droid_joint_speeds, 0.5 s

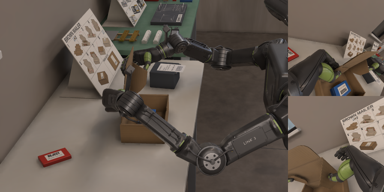R joints 56 46 -39 108 49 -52 94, 601 -138 969, 37 82 -43, 92 -39 5, 62, tips 15 8 124, 21 84 126, 4 85 125, -13 85 122, -28 87 109. L joints 62 18 -17 71 80 -76 37, 614 72 975, -22 -88 -41, -97 22 4, 2, tips 15 -30 124, 21 -45 124, 4 -48 125, -12 -51 120, -27 -49 109. Torso joints 251. Base. Camera 372 1540 1724, 10 -89 -45, -100 -9 -4

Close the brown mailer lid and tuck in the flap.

[0.16, -0.11, -0.05, -0.54, 1.15, 0.15, -1.31, 0.33, -0.001, 0.002, 0.000, 0.000, 0.000, 0.000, 0.000, 0.000, 0.000, 0.000, 0.000, 0.000, 0.000, 0.000, 0.000, -0.02, 0.01, 0.00, 0.03, -0.01, 0.01, 0.00, 1.00, 0.000, 0.000, 0.000, 0.000, 0.000, 0.000, 0.000, 0.000, 0.000, 0.000, 0.000, 0.000, 0.000, 0.000, 0.000, 0.000, 0.000, 0.000, 0.000]
